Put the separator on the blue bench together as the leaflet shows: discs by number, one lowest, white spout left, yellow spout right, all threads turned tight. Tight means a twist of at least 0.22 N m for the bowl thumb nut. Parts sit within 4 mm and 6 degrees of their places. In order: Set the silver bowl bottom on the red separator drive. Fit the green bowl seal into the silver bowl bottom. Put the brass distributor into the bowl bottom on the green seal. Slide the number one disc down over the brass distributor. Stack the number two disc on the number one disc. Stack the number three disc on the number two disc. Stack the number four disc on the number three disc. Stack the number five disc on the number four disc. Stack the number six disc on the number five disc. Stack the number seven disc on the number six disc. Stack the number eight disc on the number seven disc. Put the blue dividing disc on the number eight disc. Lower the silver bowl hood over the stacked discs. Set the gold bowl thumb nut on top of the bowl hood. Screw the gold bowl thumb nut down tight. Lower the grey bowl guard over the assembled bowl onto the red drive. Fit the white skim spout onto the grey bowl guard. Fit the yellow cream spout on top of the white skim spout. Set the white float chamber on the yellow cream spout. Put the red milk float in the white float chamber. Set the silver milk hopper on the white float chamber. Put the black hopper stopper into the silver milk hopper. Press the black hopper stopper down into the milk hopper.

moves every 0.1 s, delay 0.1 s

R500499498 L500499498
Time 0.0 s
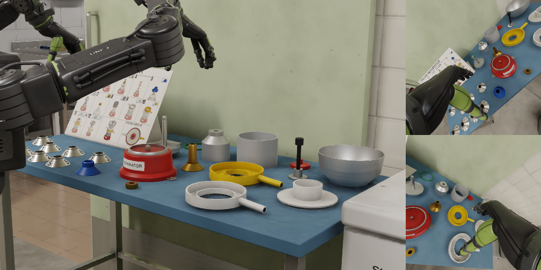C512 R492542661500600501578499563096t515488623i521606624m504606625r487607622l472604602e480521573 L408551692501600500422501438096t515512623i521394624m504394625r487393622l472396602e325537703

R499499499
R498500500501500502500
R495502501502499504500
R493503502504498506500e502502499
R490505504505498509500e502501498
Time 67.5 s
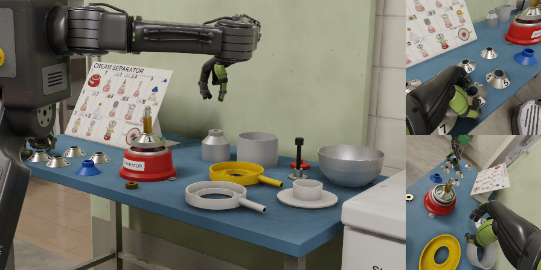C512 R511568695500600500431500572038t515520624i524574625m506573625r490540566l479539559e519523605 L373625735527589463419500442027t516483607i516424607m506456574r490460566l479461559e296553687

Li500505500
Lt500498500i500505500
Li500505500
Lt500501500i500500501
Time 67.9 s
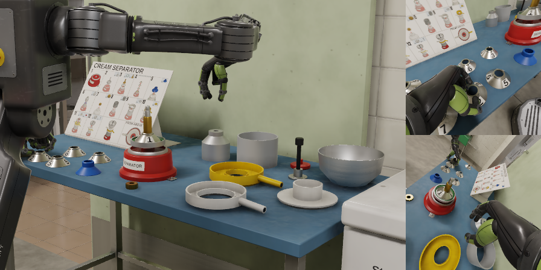C512 R511568695500600500431500572038t515520624i524574625m506573625r490540566l479539559e519523605 L373625735527589463419500442019t517478607i517430607m506456574r490460566l479461559e296553687

Lt499500499i500502499m500500499r500500499
Lt500498499m500500497r500500498l500499498
Lt500496499i501505498r500500497l501500497
Lm500500497r500500497l501500497
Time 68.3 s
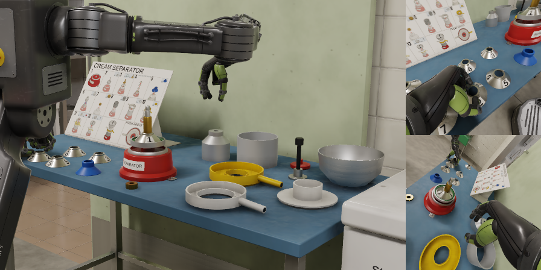C512 R511568695500600500431500572038t515520624i524574625m506573625r490540566l479539559e519523605 L373625735527589463419500442019t517478606i517432607m506456573r490460565l479461559e296553687

Lm500500497r500500497l501499498
Lt500498499m500500497r500500497l500499498
Lm500500497l500499498
L499498499m500500497r500499498l500500498
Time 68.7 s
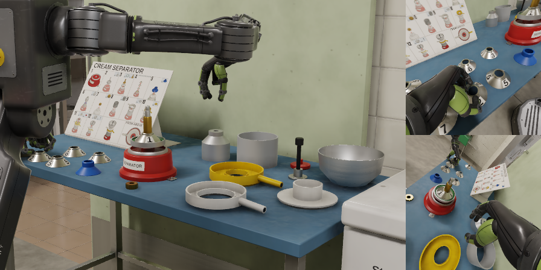C512 R511568695500600500431500572038t515520624i524574625m506573625r490540566l479539559e519523605 L373625735527589463419500441018t517477607i517431608m506456569r490460561l479460555e296552687

L499492499m500500497l500499498
L500483500t499498499m500499498r499499498
L503469498
L508458495r499499499
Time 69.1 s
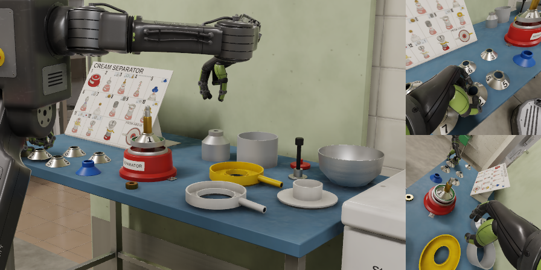C512 R511568695500600500431500572038t515520624i524574625m506573625r490540566l479539559e519523605 L374622735527589463419500441018t517477607i517431608m506456566r490459559l479459553e295551687

L525459488t500497499
L542466481i501506499r500499499e509484513
L550470477i501505499m500500499l500500499e517484517
L551471477
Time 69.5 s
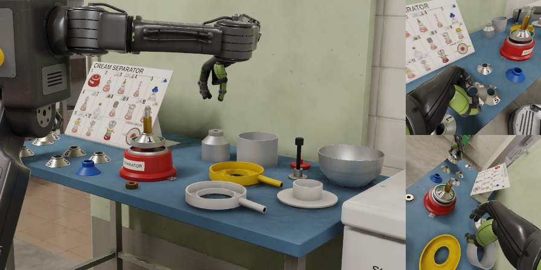C512 R511568695500600500431500572038t515520624i524574625m506573625r490540566l479539559e519523605 L384606730527589464419501441018t517477607i517432608m506455565r490458558l478459553e294543690

L551471477t500497498
L550472477i500505498l501500500
L551471477m500500501
L550471477e537486517
